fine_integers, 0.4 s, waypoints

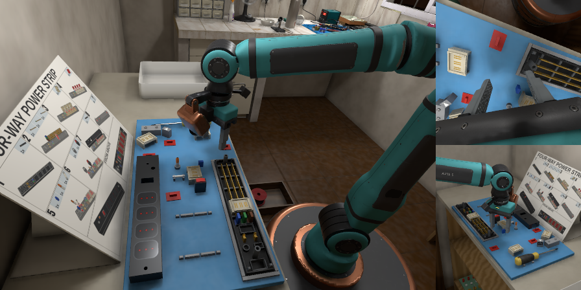R 526 -98 79, 0 0 -100, -63 78 0, 61. Camera 601 490 514, -12 -78 -61, -99 9 9
52562,-9848,7911,-10486,29578,54,6099

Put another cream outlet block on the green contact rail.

54571,-17235,7918,-21109,23268,-24,6099
